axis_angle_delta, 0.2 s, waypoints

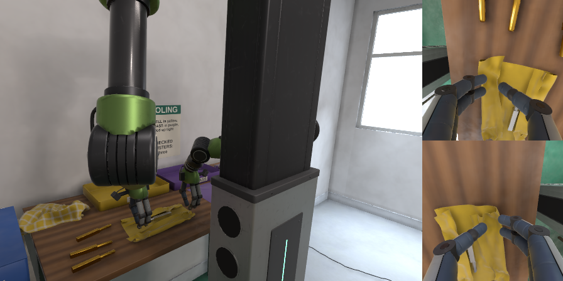R 295 -96 896, -8 4 -100, -100 -1 8, 18, tips 0 -18 145, 12 17 146, -12 18 146. L 292 114 897, -9 -4 -100, 100 0 -9, 18, tips 0 18 145, 12 -18 146, -12 -18 146. Base. Camera -428 457 1344, 73 -66 -21, -66 -75 4

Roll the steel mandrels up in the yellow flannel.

right position: 3.0 2.5 -0.2; rotation: 0.45 0.89 0.07 7.3; gripper: 1.0; thumb: 0.0 0.4 0.1; index: 0.0 -0.4 0.1; middle: 0.0 -0.4 0.1
left position: 3.0 -2.3 -0.2; rotation: -0.46 0.89 -0.07 7.5; gripper: 0.4; thumb: 0.0 -1.1 -0.4; index: 0.0 0.9 -0.3; middle: 0.0 0.9 -0.3
base: 0.0 0.0 0.0
